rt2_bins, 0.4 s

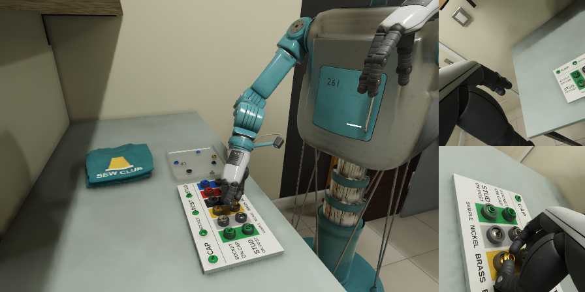R 529 -2 26, 3 2 -100, 88 47 4, 4, tips 18 32 106, 18 60 109, 7 44 69. L 398 222 350, 0 0 -100, -100 0 0, 96, tips 15 12 123, 21 -106 124, 4 -106 125. Base. Camera 866 431 429, -51 -76 -41, -83 56 0

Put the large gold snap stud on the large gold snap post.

0 128 128 122 128 128 128 251 128 128 128 128 128 128 128 128 128 128 128 128 128 128 128 0 128 128 128 128 128 128 128 128 128 128 128 128
